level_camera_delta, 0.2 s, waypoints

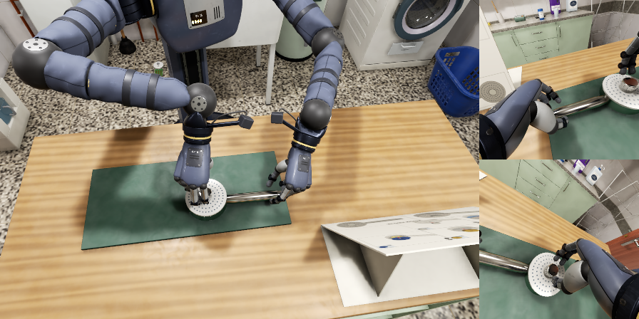R -74 660 343, 0 100 0, -14 0 -99, 30, tips 9 25 124, 26 70 125, 6 69 124, -10 43 56, -22 41 51. L 96 703 362, -49 87 -7, -15 0 99, 20, tips 14 -24 124, 15 -72 126, 6 -45 64, -10 -43 56, -22 -41 52. Camera 747, 2 84 55, 100 -2 0

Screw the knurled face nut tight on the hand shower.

R489462504500500500527t505486501i499512500m500513501r500499504l501497504 L499458501500500500516t500511500i500490500m500501505r500501504l501503504
